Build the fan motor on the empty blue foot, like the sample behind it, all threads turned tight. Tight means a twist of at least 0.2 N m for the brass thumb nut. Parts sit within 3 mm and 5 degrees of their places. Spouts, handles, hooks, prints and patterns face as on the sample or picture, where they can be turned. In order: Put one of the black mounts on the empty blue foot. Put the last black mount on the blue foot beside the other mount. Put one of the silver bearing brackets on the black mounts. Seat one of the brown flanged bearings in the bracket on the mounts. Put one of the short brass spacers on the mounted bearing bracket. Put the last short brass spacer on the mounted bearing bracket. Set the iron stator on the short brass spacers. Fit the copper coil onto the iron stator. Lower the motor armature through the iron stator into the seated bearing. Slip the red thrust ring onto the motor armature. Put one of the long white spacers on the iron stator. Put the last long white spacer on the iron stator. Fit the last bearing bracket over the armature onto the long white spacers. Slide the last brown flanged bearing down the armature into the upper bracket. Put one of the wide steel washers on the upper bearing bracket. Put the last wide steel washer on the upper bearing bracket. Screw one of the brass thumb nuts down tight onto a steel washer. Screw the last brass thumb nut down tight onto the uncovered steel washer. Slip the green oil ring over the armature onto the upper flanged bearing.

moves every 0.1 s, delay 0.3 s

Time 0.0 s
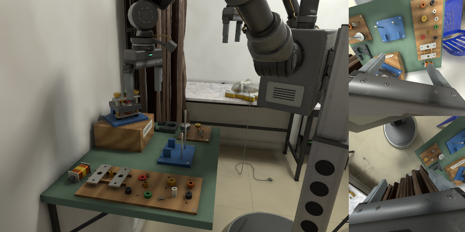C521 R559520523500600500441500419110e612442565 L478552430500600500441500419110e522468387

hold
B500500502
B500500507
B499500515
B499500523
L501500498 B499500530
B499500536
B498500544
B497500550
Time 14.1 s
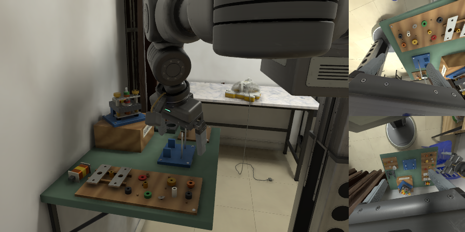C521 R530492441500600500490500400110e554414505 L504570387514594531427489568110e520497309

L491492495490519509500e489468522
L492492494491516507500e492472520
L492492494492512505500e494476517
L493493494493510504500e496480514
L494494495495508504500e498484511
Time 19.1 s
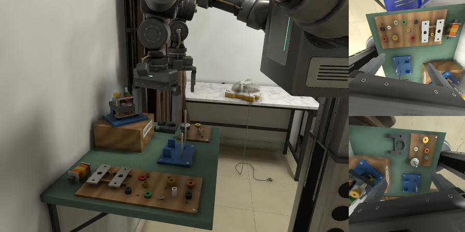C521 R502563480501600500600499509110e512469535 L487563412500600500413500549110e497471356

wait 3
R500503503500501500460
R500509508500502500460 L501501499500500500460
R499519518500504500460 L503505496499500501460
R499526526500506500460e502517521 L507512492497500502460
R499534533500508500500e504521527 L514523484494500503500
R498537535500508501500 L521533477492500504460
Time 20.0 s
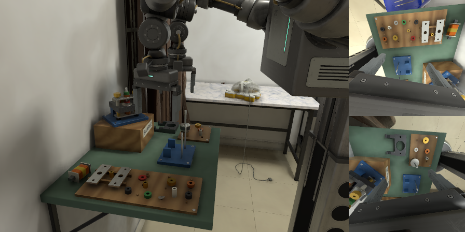C521 R502565481500600500600500508101e512470536 L487563412500600500413500549110e497471356

R498539537500509500500 L526541470490500506460e493518509
R498538537500509500500 L527543467489500506461e492517517
R499539537500509500500 L528544466489500506500e492522524
R499538536500508501500 L528543468489500506500
R499533532500507501500 L526539471490500506500
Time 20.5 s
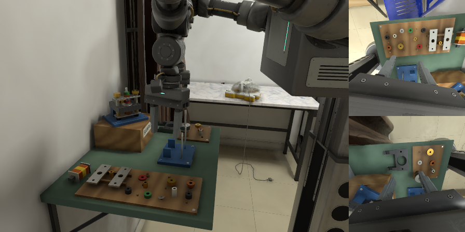C521 R501579495500600500600500498061e514481548 L494573404496600492413500549058e496477357

R499526526500506500500 L522533475491500505500
R499519518500504500500 L516524481494500503500
R500512511500503500500 L510515488496500502500
R500505505 L505507494
L502503498
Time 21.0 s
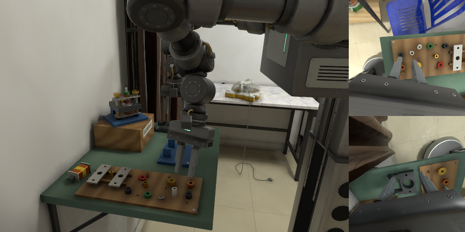C521 R500598513500600500599500483061e519494560 L508595388485595473413500549026e492492368

hold
hold
hold
hold
hold
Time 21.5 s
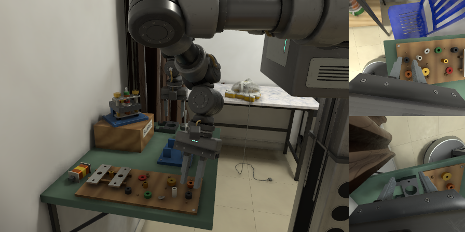C521 R500601516500600500598500480061e520497562 L510600385483594470413500549026e491497371

hold
R500500500 L499504500
L499508499
L499514499
L499517500
L500515500
L500510500500500501500
L501505500
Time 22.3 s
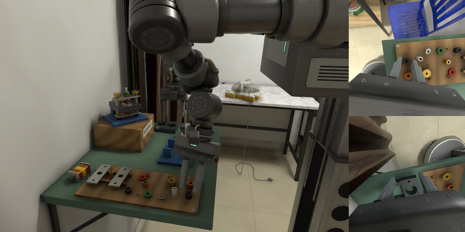C521 R500601516500600500598500480061e520497562 L510603385483594470413500549026e491500370

hold
L500500500
L500500500500500500483
hold
hold
hold
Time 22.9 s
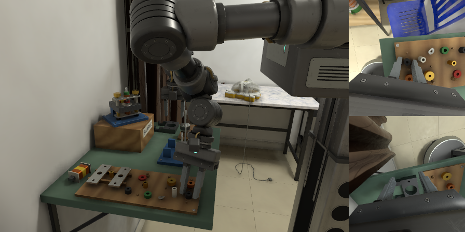C521 R500601516500600500598500480061e520497562 L510607385482594470413500549026e491504371

hold
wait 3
L500493500
L500484502
L499471510500501500500e499465517
L499463521499503500500e500454533
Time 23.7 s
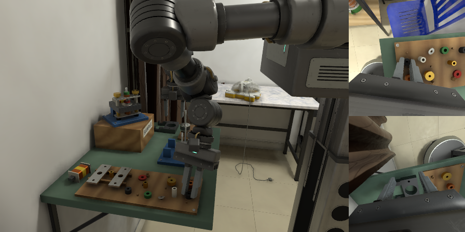C521 R500601516500600500598500480061e520497562 L510607385482594469413500549016e491504371

L498462536499505500500e502452543
L498467548500506499500
L497471555500507499500
L496474556500507500500e513468549
L496475556500508500500e517465549
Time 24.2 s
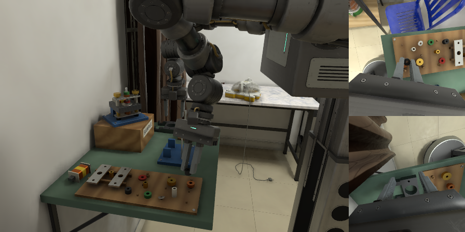C521 R500601516500600500598500480061e520497562 L509592394481593470415500553016e491489381

L496477557500508500500e519470546
L497483558500508500500e517482540
L497488559501508500500e517491539
L497494554501507500500
L497496547501506500500
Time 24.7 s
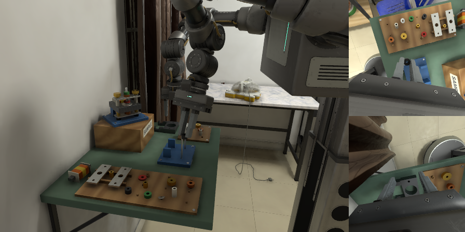C521 R500601516500600500598500480061e520497562 L507580422478593472423500563016e498473404

L498498534500505500500
L498499521
L499499510
L500500503
hold
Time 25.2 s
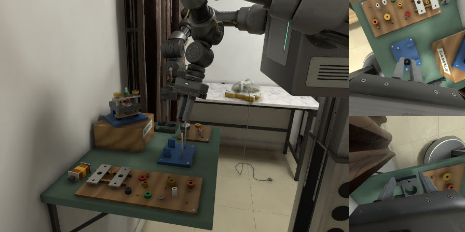C521 R500601516500600500598500480061e520497562 L506577445475594475430501571016e505471421

hold
hold
hold
hold
hold
L503502502
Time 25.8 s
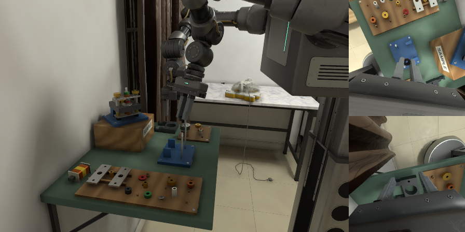C521 R500601516500600500598500480061e520497562 L506577446475594475430500571016e506472422

L506504505
L509507509
L510509510
L508510508
L504509504
L501508501
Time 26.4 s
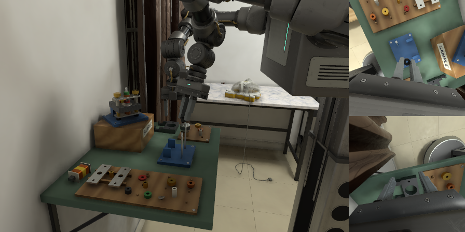C521 R500601516500600500598500480061e520497562 L508579449475594475430500571016e507473425

L500506500
L500504499
hold
hold
hold
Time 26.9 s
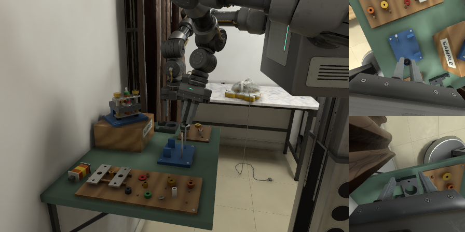C521 R500601516500600500598500480061e520497562 L510583450475594475430500571016e508477428

L500507500
L500516500
L500530500
L500539500
L500543500e495543501
Re500501501 L500539500e496542499
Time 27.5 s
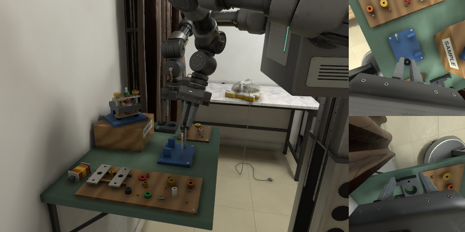C521 R500601516500600500598500480061e520497562 L510586450475594475430501571016e507480428

L500528499e497532499
L500517500e500518500
L501508500
L501503500
hold
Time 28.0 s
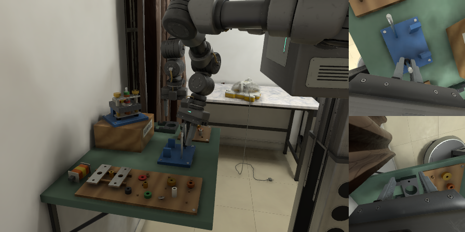C521 R500601516500600500598500480061e520497562 L510604450475594475430501571016e506498430

hold
L500500500500500500510
L500500500500500500508
hold
hold
hold
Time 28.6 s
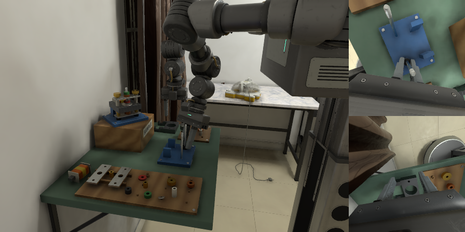C521 R500601516500600500598500480061e520497562 L510606450475594475430500571021e506500430

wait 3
L500493500
L500485500
L500470500
L500458499
L499451498
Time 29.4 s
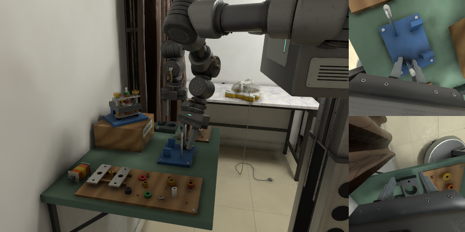C521 R500601516500600500598500480061e520497562 L510606450475594475430500571024e506500430

L498453495500501500497e501456491
L490462485500504500500e498458483
L482473472500506500500
L474487460500508500500
L469497453500510500500
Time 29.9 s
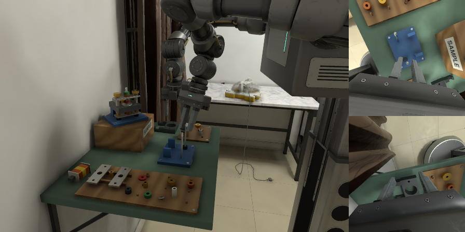C521 R500601516500600500598500480061e520497562 L510589450475594475430500572024e505484426

L467507450500510500500
L468513451500510500500
L471518454500510500500
L471521455500510500500e488513448
L471522455500510500500e490519442
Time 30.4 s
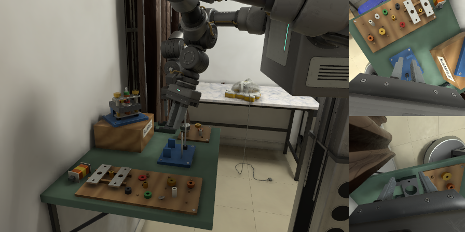C521 R500601516500600500598500480061e520497562 L497580431471594479441500581021e498475406

L470522454500510500500e493526436
L471522454500510500500e497535430
L471522454500510501500e503536429
L474520459500509501500e507532438
L478517466500508500500e510522451
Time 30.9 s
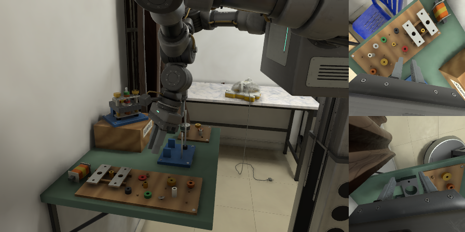C521 R500601516500600500598500480061e520497562 L483590409469594485456500590021e492483378

L484511477500505500500
L490506486500503501500
L496503494500502501500
L499501498
hold
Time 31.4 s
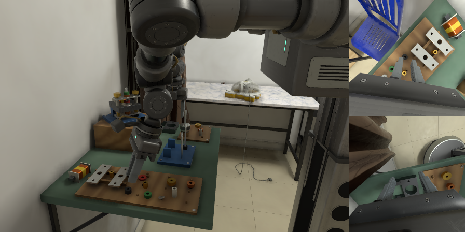C521 R500601516500600500598500480061e520497562 L471600390467594489468500595021e495496350

hold
hold
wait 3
L500504500
L500508501e500511498
L501513501e501518497
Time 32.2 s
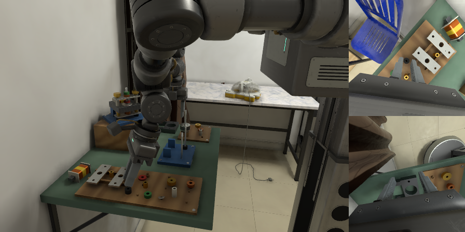C521 R500601516500600500598500480061e520497562 L470600389466593490470500595021e496497348

L500515500e502520496
L500515499
L500509500500500500500
L500505501
hold
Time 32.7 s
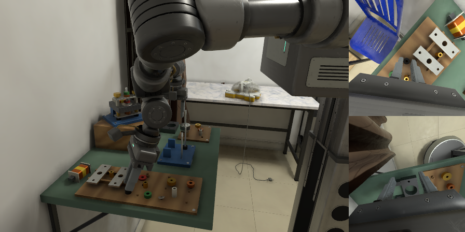C521 R500601516500600500598500480061e520497562 L470605389466593489470500595021e496502347

hold
L500499499500500500489
hold
hold
hold
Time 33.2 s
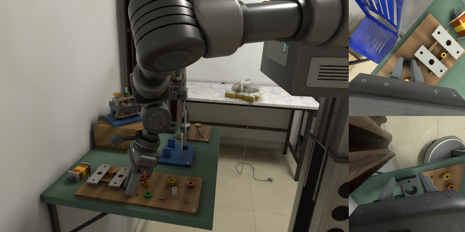C521 R500601516500600500598500480061e520497562 L470607389466593489470500595021e496505347

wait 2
L500494500
L501487501
L504476506500501500500
L509469513500502500500
L517467525500504500500
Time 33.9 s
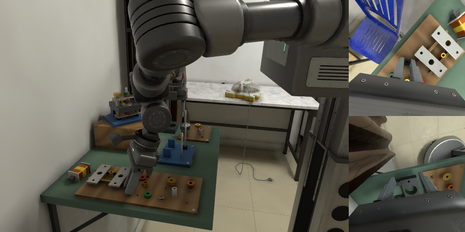C521 R500601516500600500598500480061e520497562 L470606389466593489470500595016e496504347

L524472535500506499500
L529477541499507499500e490482541
L530479543499507500500e491480547
L530480543500507500500e494472555
L531481543500507500500e497472555
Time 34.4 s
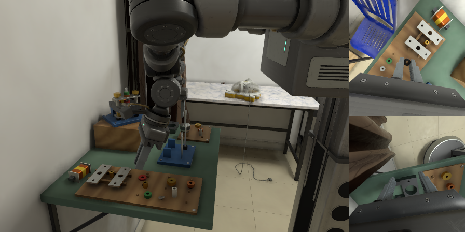C521 R500601516500600500598500480061e520497562 L477592399466594492476500597016e494495352

L531481543500507499500e502469558
L530482542500507499500e506470556
L526484536500506500500e508475548
L522486530500505500500e508484538
L516491521500504500500e506492526
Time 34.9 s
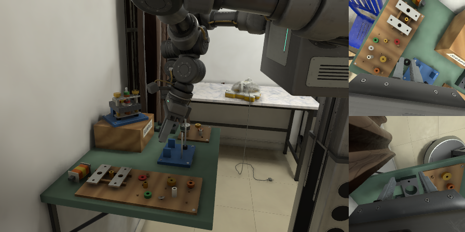C521 R500601516500600500598500480061e520497562 L492583421465594496488500599016e492483379

L509494513e504495516
L504497506e502498507
Le500499501
L500500500500501500500
hold
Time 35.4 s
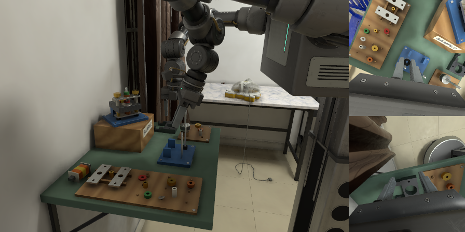C521 R500601516500600500598500480061e520497562 L500577432465593498495500600016e495475396

hold
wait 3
L504502500
L509505500
L514507501
L515509501e504500518
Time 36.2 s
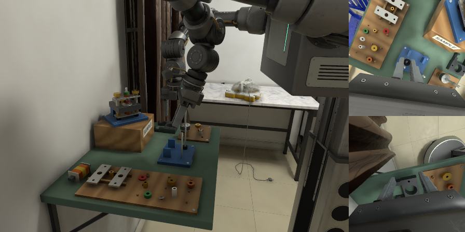C521 R500601516500600500598500480061e520497562 L500577432465593498496500600016e495475397

L511509501e506497519
L506509500e504497513
L502508500e501501506
L500507499
L500504500
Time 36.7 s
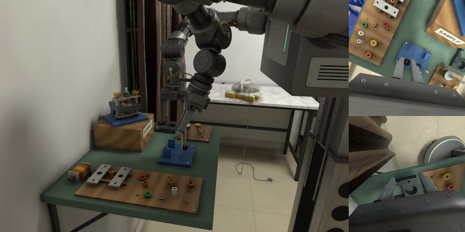C521 R500601516500600500598500480061e520497562 L506581433464593498496500600016e497476404

hold
hold
L500507500
L500516500
L500530499
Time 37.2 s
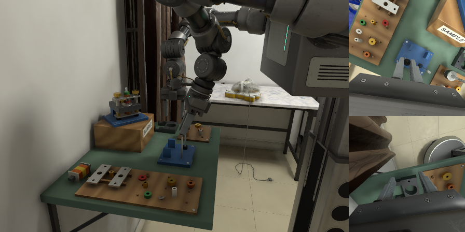C521 R500601516500600500598500480061e520497562 L506584433465594498496500600016e497477405

L500539500
L500543500
L500539500
L501528500e497535494
L501517499e497526491
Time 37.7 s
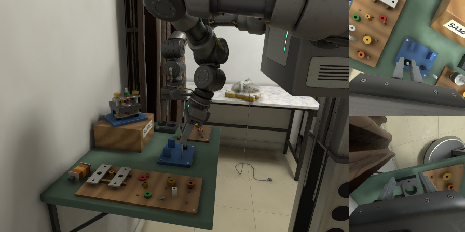C521 R500601516500600500598500480061e520497562 L506594433465594498496500600016e496487407

L500507499
hold
L500500500
hold
hold
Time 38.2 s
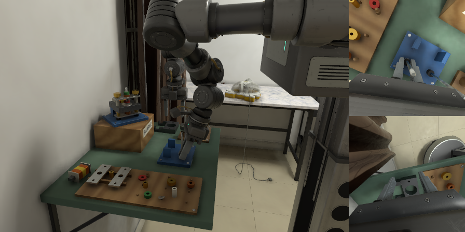C521 R500601516500600500598500480061e520497562 L506606433465594498496500600016e495502404

L500500500500500500510
L500500500500500500508
hold
hold
hold
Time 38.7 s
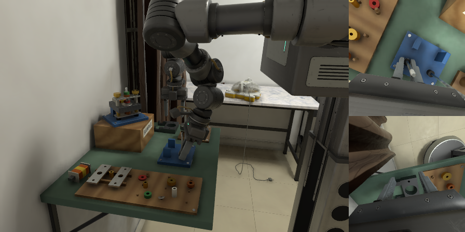C521 R500601516500600500598500480061e520497562 L506606433465593498496500600019e495502404

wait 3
L501493500
L500484500
L500468500
L500456500
L500448500500499500500
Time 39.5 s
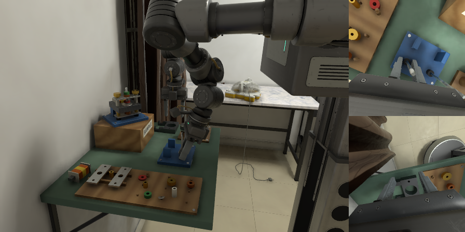C521 R500601516500600500598500480061e520497562 L506605433465593498496500600024e495502405

L498451498500498499518
L491462495500494498500
L483476491500490497500
L476492487501485496500e497489472
L471501484501482495500
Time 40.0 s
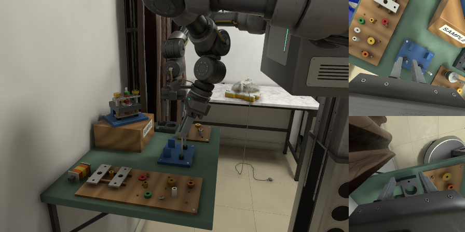C521 R500601516500600500598500480061e520497562 L506583432465594498494500600025e495483403

L469508483501480495500
L469511484502480495500
L469513484502480495500
L468512484503480495500
L468513483503480496500
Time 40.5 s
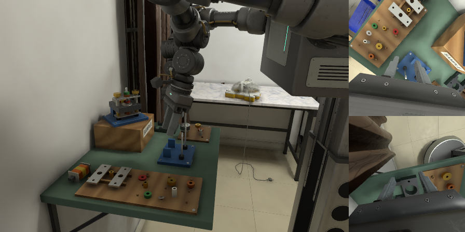C521 R500601516500600500598500480061e520497562 L493581426474596490467500594042e494478389

L468513484503480496500
L469513484503481496500
L469512485504480496500
L469512485504480497500
L468512485504480497500
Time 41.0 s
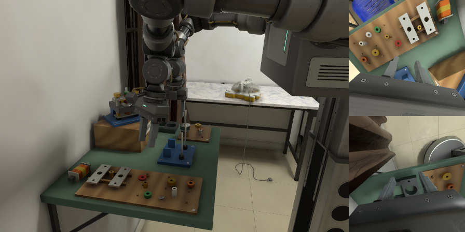C521 R500601516500600500598500480061e520497562 L477588418486598488437500578042e492485377

L468512485504480497500e499513493
L468512486505480497500e499513495
L468512486505480498500
L468513486505481499500
L471511487504483499500
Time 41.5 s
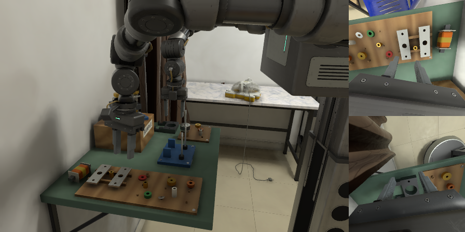C521 R500601516500600500598500480061e520497562 L462594410496600492414501552042e491492371

L475509489504485499500
L482506493503489500500
L489503496502493500500
L495502498
hold
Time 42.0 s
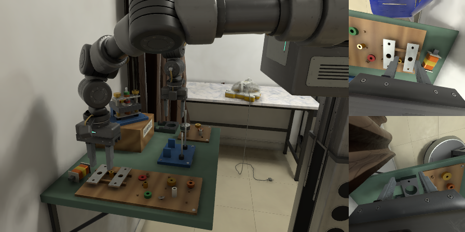C521 R500601516500600500598500480061e520497562 L448599404500600499403501524042e491500372

hold
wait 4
L501506500
L501512500
L501515500
L500513500
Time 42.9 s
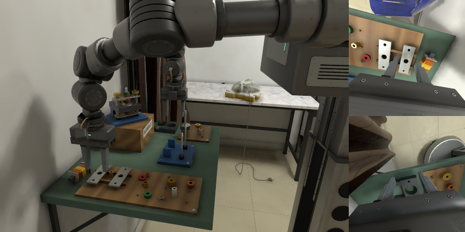C521 R500601516500600500598500480061e520497562 L446600403500600500402500520042e491502373

L500508500
L500503500
hold
L500500500500499501481
hold
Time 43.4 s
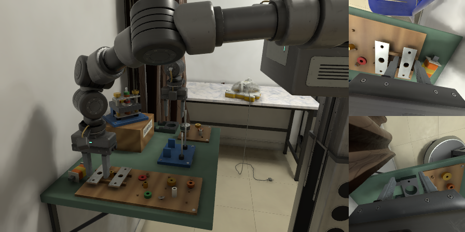C521 R500601516500600500598500480061e520497562 L446606403501600500402501520042e491506374

L500500500500500500500
hold
hold
hold
L500493500
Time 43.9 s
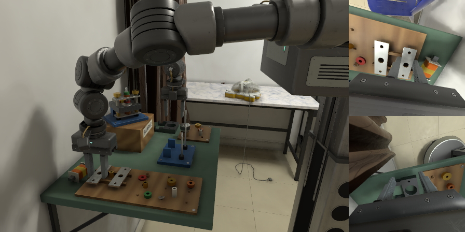C521 R500601516500600500598500480061e520497562 L446606403500600500402500520031e491507374

L501485501
L507474504
L517468510
L531469517e500474483
L542474524e501479486
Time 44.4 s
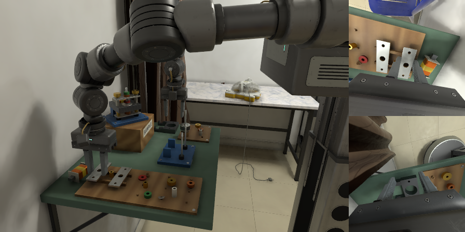C521 R500601516500600500598500480061e520497562 L446602404500600500402500520031e491505373

L549480528e501483491
L550482529e501487498
Re499498498 L551485529e500490504
L550485529e499492507
L550484529e499491513
